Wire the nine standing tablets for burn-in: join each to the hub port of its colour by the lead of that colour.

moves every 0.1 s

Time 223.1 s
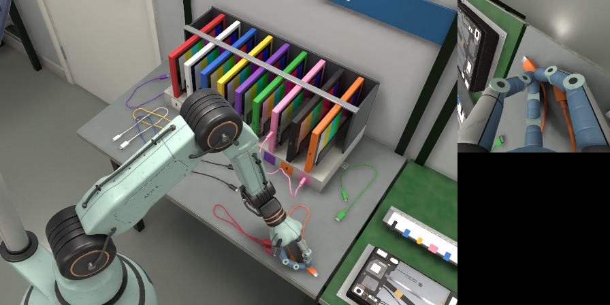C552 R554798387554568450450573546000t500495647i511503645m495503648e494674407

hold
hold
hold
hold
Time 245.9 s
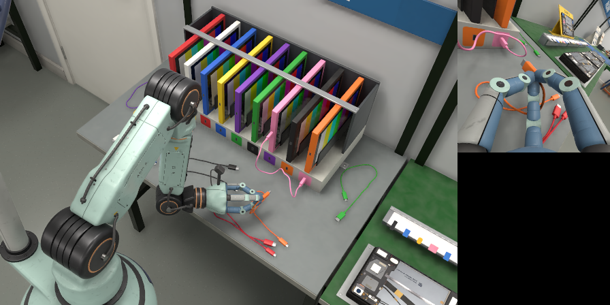C552 R521782429598516511512500401000t500495647i508504647m492504647e471687438

R493511522490488502500
R498512522493491501500
R508514523496495500500
R516515523
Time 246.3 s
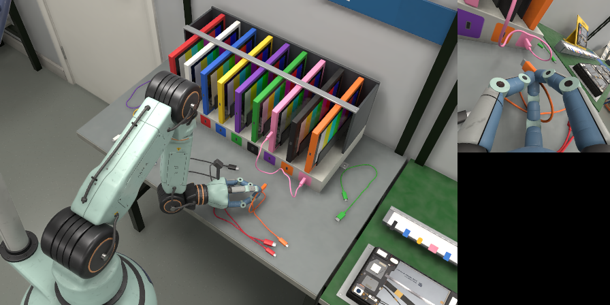C552 R522787440596518520522491403000t500495647i508504647m492504647e470690439

R513510515
R505504505
hold
hold
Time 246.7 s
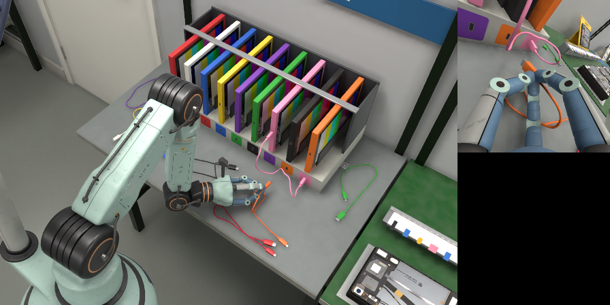C552 R524789442596518520522491403000t500495647i508504647m492504647e472692440

R509503509
R518507518
R521506521
R519502519
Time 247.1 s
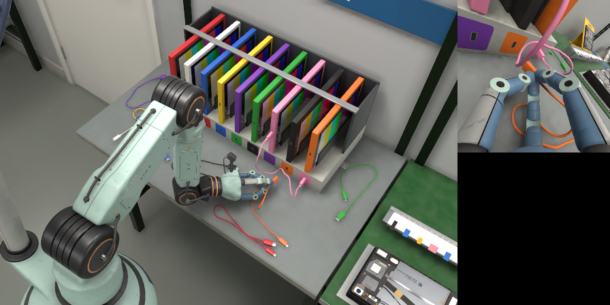C552 R531792449596518520522491403000t500495647i508504647m492504647e473693439

R515500515
R511499511
R508499509
R505499506
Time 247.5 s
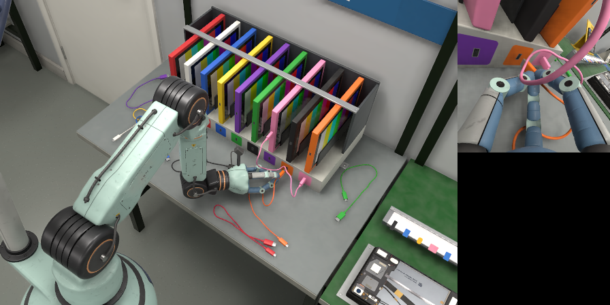C552 R536791454596518520522491403000t500495647i508504647m492504647e474693438

R502500503
R501500501
hold
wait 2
R500501502501499500500
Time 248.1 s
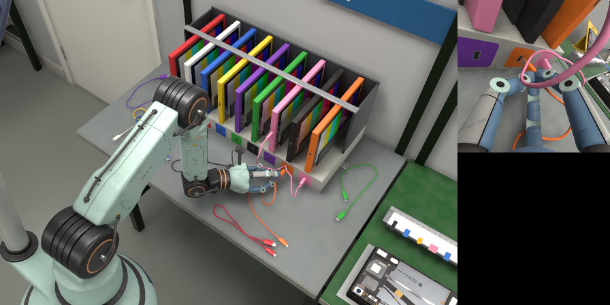C552 R536791455596519520522491403000t500495647i508504647m492504647e475693438

R500503504
R501502503
R502501502
R502500502
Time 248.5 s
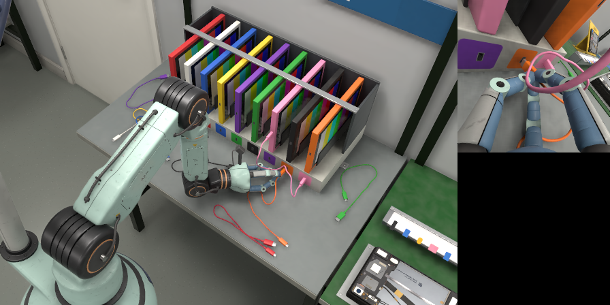C552 R537792456596518521523492403000t500495647i508504647m492504647e475694438

R501500502
R501500502
hold
R502499501
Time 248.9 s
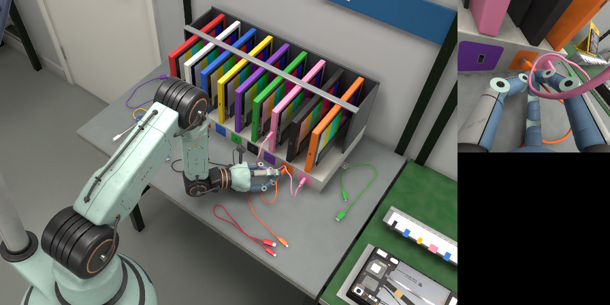C552 R537792457596518521523492403000t500495647i508504647m492504647e475694438

R503498501
R503498502
R503499503
R503501504499499500500
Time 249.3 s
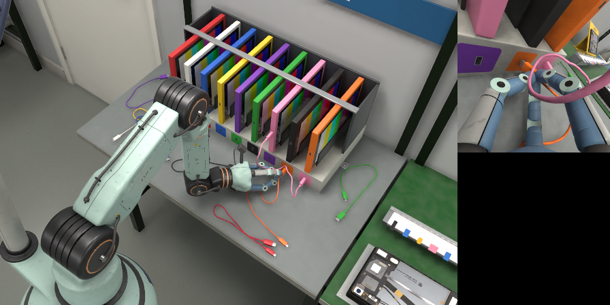C552 R538792456596519521523492403000t500496647i508505647m493506648e475693438

R503502505498499499500i491494495
R503503506498499499500i491494495
R503504507497499499500t500506497i490493494m511491494
R503504508497499499500t500507496i490491493m512491492
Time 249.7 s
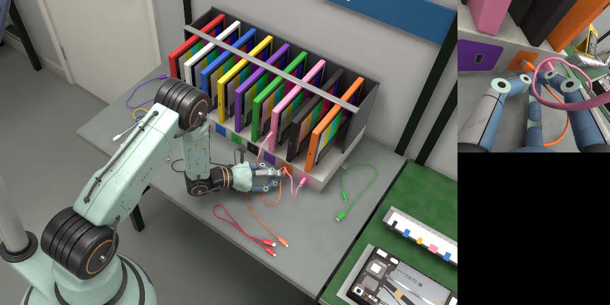C552 R538793457596518520523488403001t500497646i507508648m491507648e475695438

R504502508498498499500t500507496i489489492m514490491
R505500509t500507496i489488492m516489490
R504501506t500505497i491491494m512492493
R504500505t500504498i493492495m511493494
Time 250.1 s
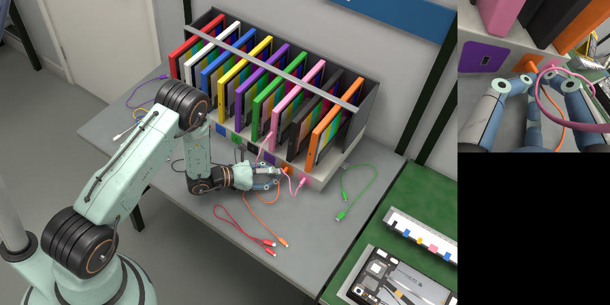C552 R539793459596518521524485404000t500498646i506508647m491506648e475696439

hold
hold
R503500502
R502500501
R501500500
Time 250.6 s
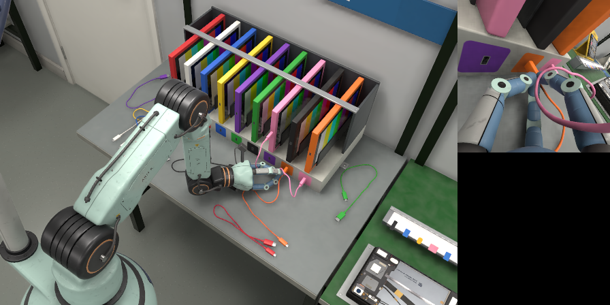C552 R539793459596518521524486404000t500497646i507507647m491505648e475696439

R500500499500500500500
R499500498
R499500497
hold
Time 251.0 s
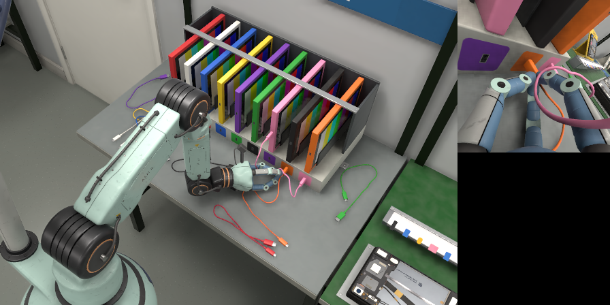C552 R538793458596518521524485404000t500496646i506506647m492504648e475696438

Rt500507497i492492495m511494494
Rt500508496i491492494m512494493
Ri490491493m514493492
Rt500509495i489491493
R499499499t500503497i494494495m509496494
R498498500t500493499i503499498m499502497
R497497501t500487500i509503500m493505499
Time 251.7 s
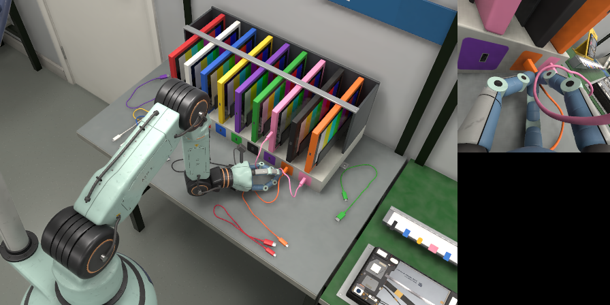C552 R538793458596518521524485404001t500492646i507505646m491504646e475695438

R494496502t500488501i510504501m492506500
R489495503
R484494504
R480488503t500499500m499501500
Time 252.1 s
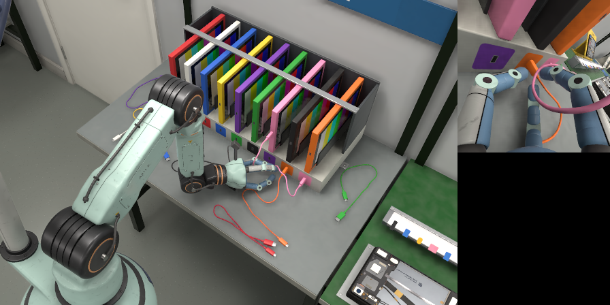C552 R532790459596518521524485404020t500482647i516509647m484509647e472693440

R479482501
R486487500
R495495500
hold
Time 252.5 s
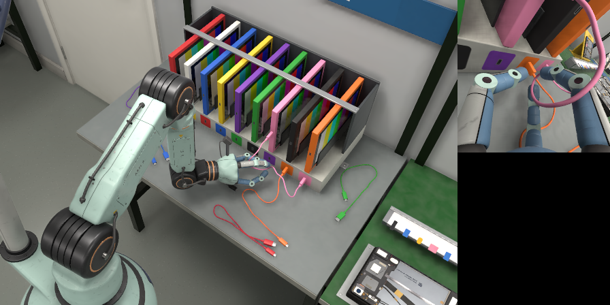C552 R528786459596518521524486404021t500482647i516509647m484509647e467688441

hold
R498498498t500497500i502501500m498501500
R496495495
R493491491m498501500
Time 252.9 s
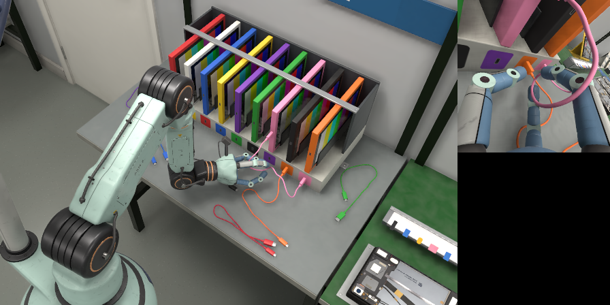C552 R526784458596518521524485404024t500480647i518510647m483510647e467687440

R491489487
R489490483
R489493479
R489495477
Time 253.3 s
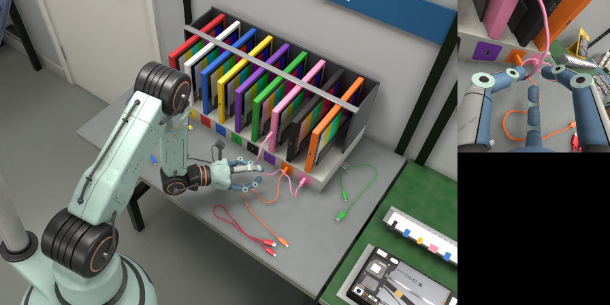C552 R522780450596518522524486404026t500479647i518510647m482510647e465683439

R490496476500500500500
R492498477
R495499480
R496500485
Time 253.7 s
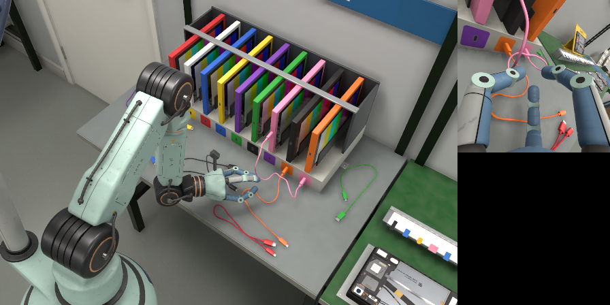C552 R519779440596518522524486404026t500479647i518510647m482510647e467682438

R497500490
R499500495
R500500498
hold
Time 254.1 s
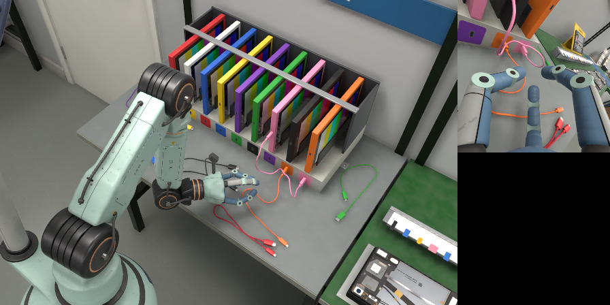C552 R518779438596518522524486404026t500479647i518510647m482510647e467683438

hold
hold
R497500495502502501500t500505500i495497500m505497500
R495500490505505501500
R494499485509509501500t500505500i495497499
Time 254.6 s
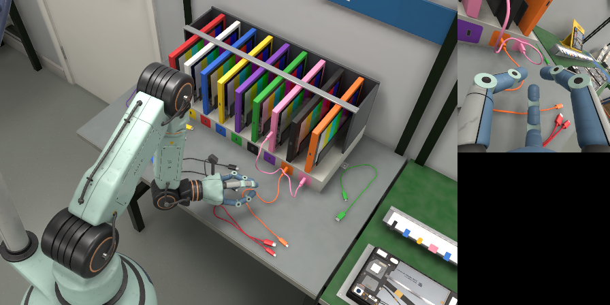C552 R517779436596518519521489403019t500483647i515509647m485509647e467683438

R494498482512512502500t500506497i491495495m508496496
R497498483513514502500t500501499i498499499m501499499
R500499485513514501500t500500501i501500500m500500501
R502499488513514500500i503502502m498501502
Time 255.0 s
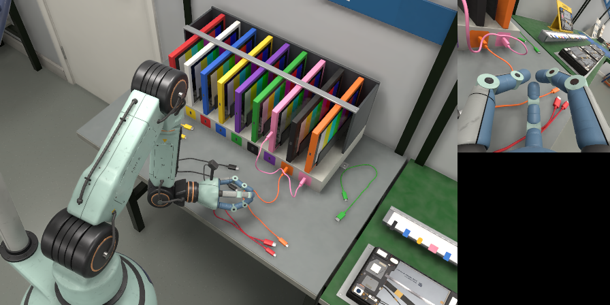C552 R516779428598518504502508400010t500486646i511506645m488507646e464682440

R503499489513514500500t500500501
R504500490513513500500
R504500491512513500500
R505500492513513500500
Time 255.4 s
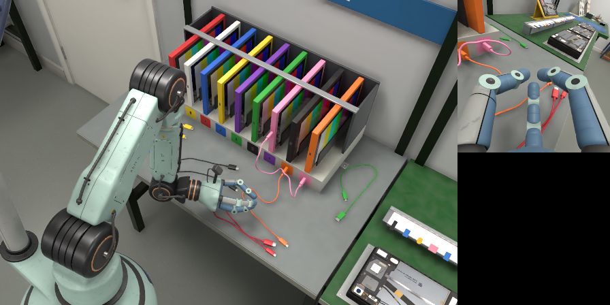C552 R517778423597519488483527405013t500485647i512507646m487507647e463680439

R505500493513514500500
R505501493513514499500
R504501493513513499500
R504501494513513499500
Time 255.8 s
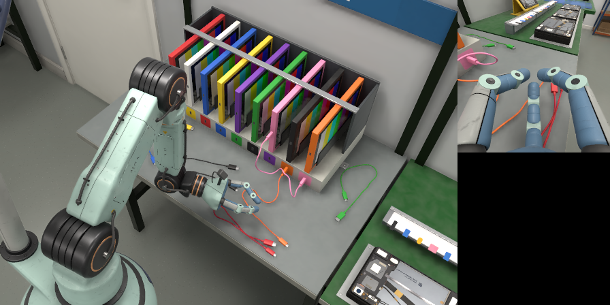C552 R519779420594522472465545418013t500486647i512507646m487507647e463678438

R505500494513513499500
R505501494513513499500
R505501494513513499500
R505500495513513499500
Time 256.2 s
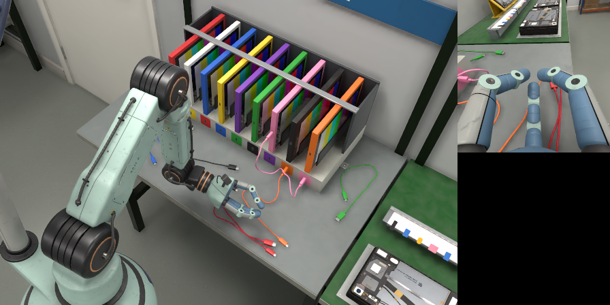C552 R521779417587527459451561437013t500486647i512507646m487507647e465676435

R505500495513513499500
R504500495513513498500
R504500495514513498500
R504501495513513499500
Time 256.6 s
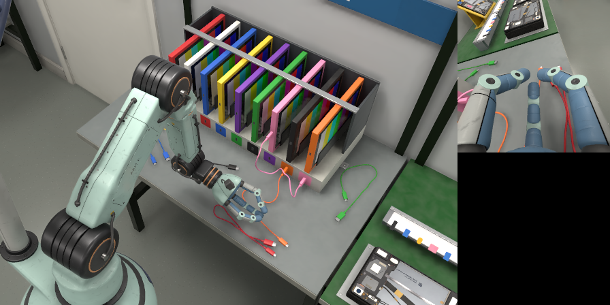C552 R523780414579535449443572461013t500486647i512507646m487507647e467672432

R505501494513513499500
R505501494513513498500
R505501495513513498500
R504501495513513499500
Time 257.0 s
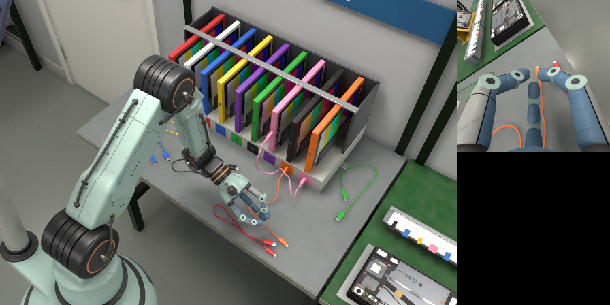C552 R524780412569543442440579488013t500486647i512507646m487507647e469669429

R504502494513513499500
R505503495513513498500
R506503496513513498500
R507503496513513498500
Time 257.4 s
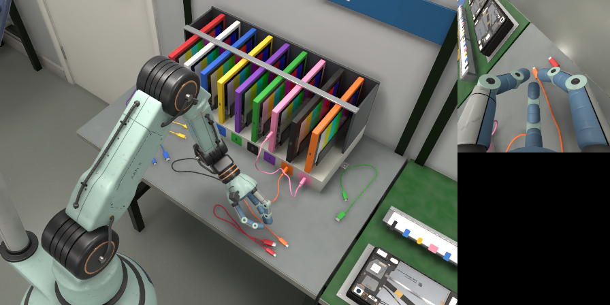C552 R526782409558554439442580515013t500486647i512507646m487507647e472667424

R507504497513514498500
R507504498512514498500
R508505501511514497500
R509506504511515497500
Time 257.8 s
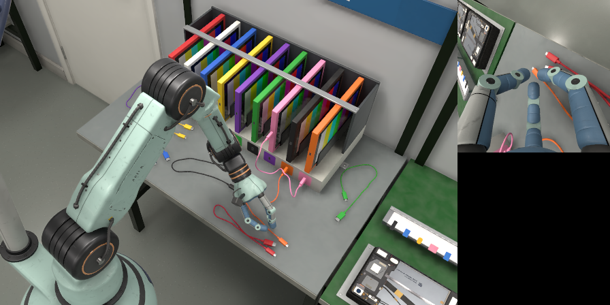C552 R529784409547563438452577541013t500486647i512507646m487507647e475666421

R509506507510514497500
R507505507507512497500
R504506506504509498500
R502513503502504499500
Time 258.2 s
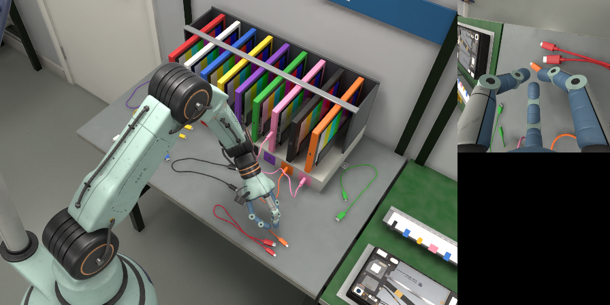C552 R532787412538568437464573557013t500486647i512507646m487507647e478668421

R502520500
R501520499
R501514499
R500506499
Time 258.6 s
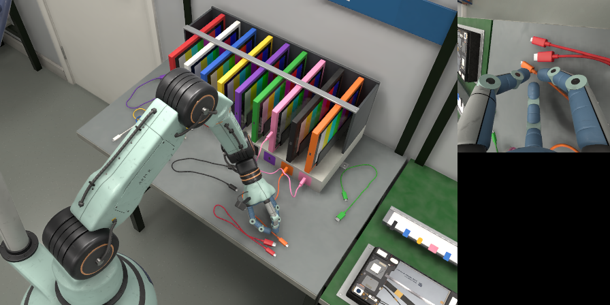C552 R532794411538568437464573558013t500486647i512507646m487507647e481674423

hold
R500500500
hold
Rt500495500
hold
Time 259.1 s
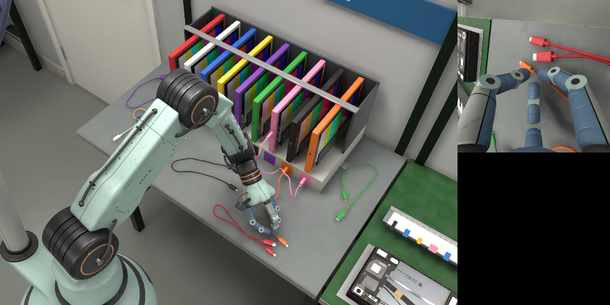C552 R532795411538568438464573558013t500485647i512507646m487507647e481674423

hold
Rt500499500
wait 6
R501500499
R503500498
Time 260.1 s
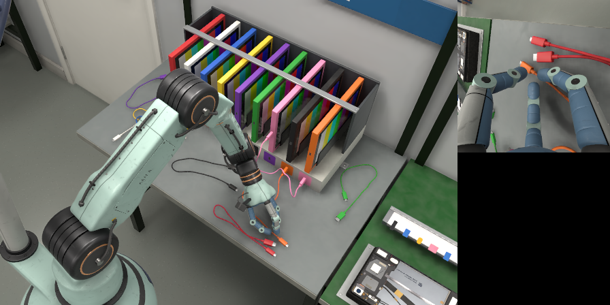C552 R533795411538568438464573558016t500481647i512507646m487507647e481674423

R504501497
R505501497
R505501497
R505500497
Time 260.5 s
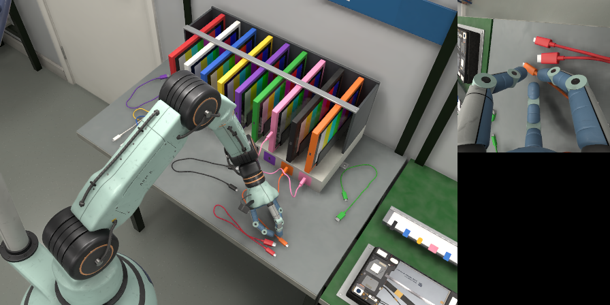C552 R535795410538568438464573558016t500481647i512507646m487507647e482675422

R504501496
R504502496
R504502496
R503502497
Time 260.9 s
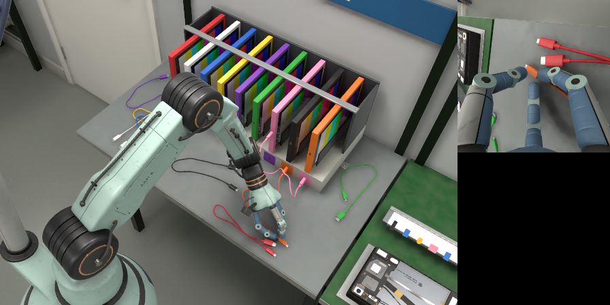C552 R536796408538568438464573558016t500481647i512507646m487507647e483675421

R502503497
R502504498
R501503499
R500503500
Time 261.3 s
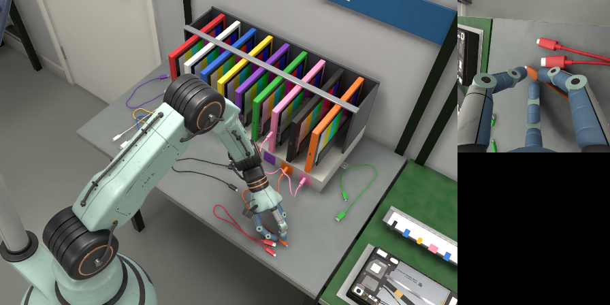C552 R537797407538568438464573558016t500481647i512507646m487507647e484676421

R500503500
hold
R500502500
R500503500
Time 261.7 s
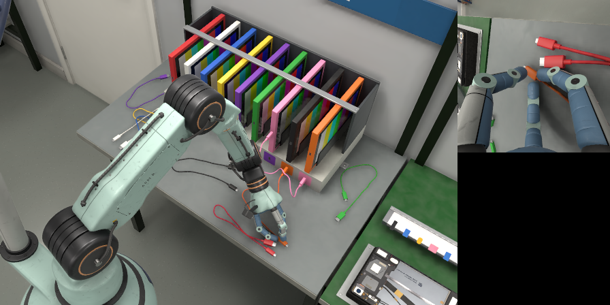C552 R537798408538568438464573558015t500481647i512506646m488506646e484677421

R500504500
R500500500
hold
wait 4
Rt500502499i500501500m501500500
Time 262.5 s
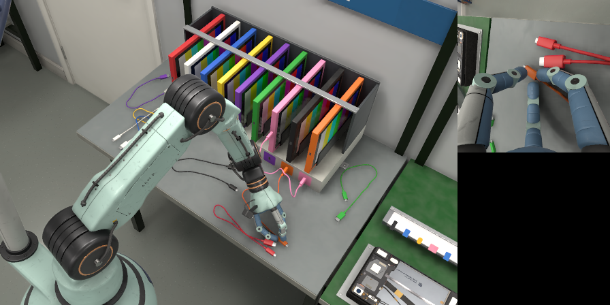C552 R537798408538568438464573558015t500481647i512506646m488506646e484677421

R500501499500499500500t500506499i496499500m504498500
R499502499t500505500
R499502500t500504500m504498500
R499502501t500504501i496499501m501501500
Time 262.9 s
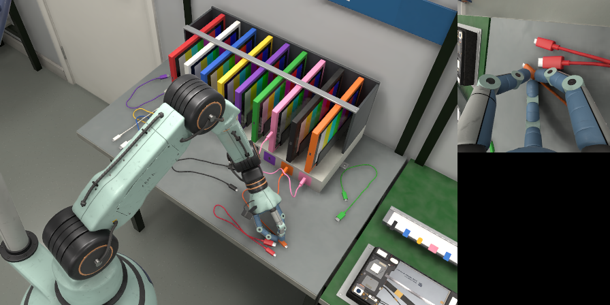C552 R537798408539568438464573558007t500487646i510504646m490503647e484677422

Rt500505500i496499501
R500502500t500505500i495499500
Rt500506500i494499500
Rt500505500i494499500
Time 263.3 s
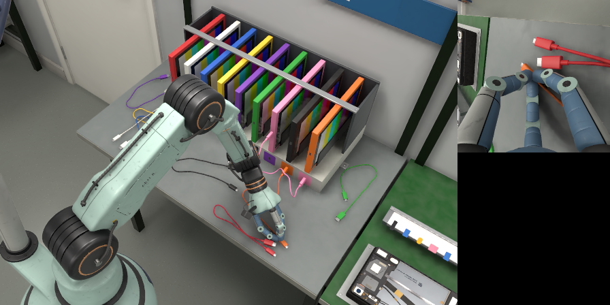C552 R536799408539568438464573558001t500491648i506502647m491503646e484677422

Rt500506499i494498499
Rt500508498i494498499
Ri496499498m501502500
Rt500509495i489495494m509497496
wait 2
R501501500
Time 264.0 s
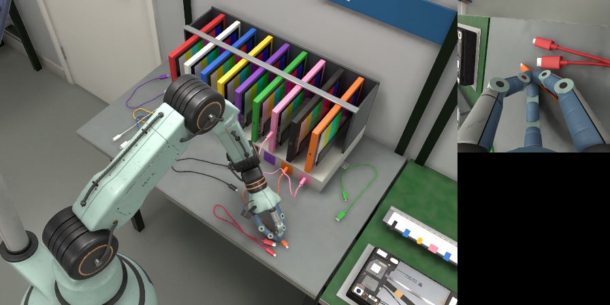C552 R536799408539568438464573558000t500493648i504501648m491503646e484677422

R501499500
R501496500
R500491499
R500487500
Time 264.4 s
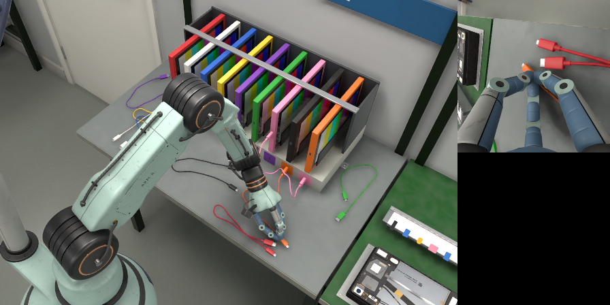C552 R536796407539568438464573558000t500494647i504503648m492504646e484676421

R500483500
R500482500
R500488500
hold
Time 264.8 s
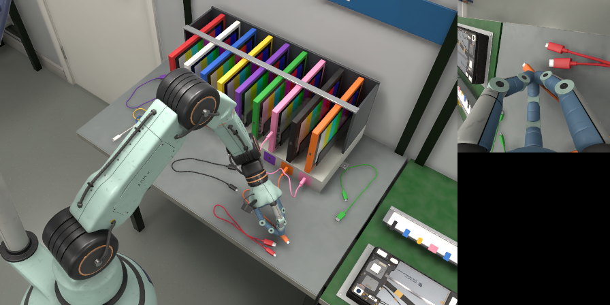C552 R536790408539568438464573558000t500494647i504504649m492504646e482671419

hold
hold
R500496500
R500492499500499500500
R501490498499496500500
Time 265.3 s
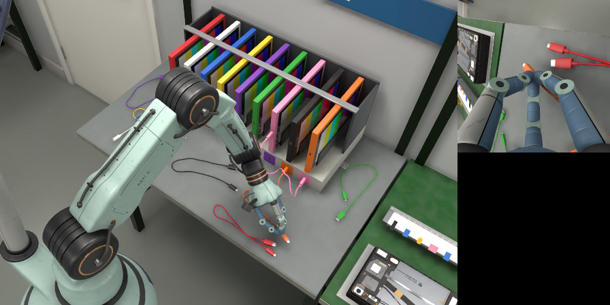C552 R536788407539568438463573558000t500494647i504504649m492504646e481669418

R501489496496492501500
R500487494493488502500
R500485495491486502500
R500486497490485502500
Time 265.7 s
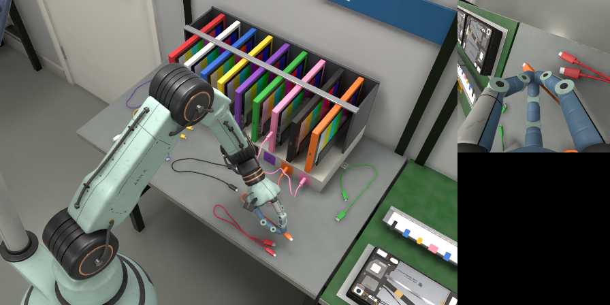C552 R537783405548564440453577544000t500494647i504504649m492504646e478665417

R501487498489486501500
R502488500488487500500
R502489503487487500500
R502491504486487500500
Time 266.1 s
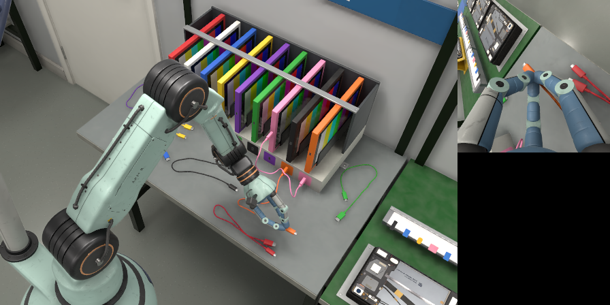C552 R538777406560554440445581519000t500494647i504504649m492504646e476664418

R503492504486487499500
R503493505486488499500
R503494506486488499500
R503494507486488499500
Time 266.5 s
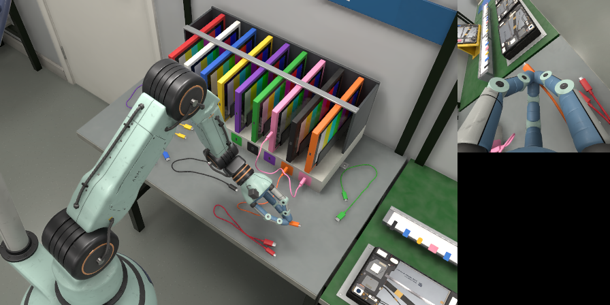C552 R540773408571541443445583491000t500494647i504504649m492504646e475666421

R503495508486488499500
R503496508486488499500
R503496508486488498500
R503496508486488498500
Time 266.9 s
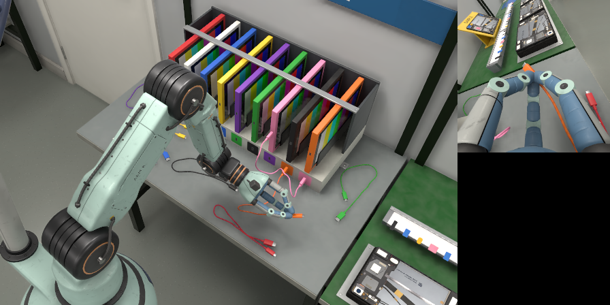C552 R541771411582528449450579464000t500494647i504504649m492504646e475670425

R503496508485488498500
R503496508486489498500
R502496507486489498500
R502496507485489498500
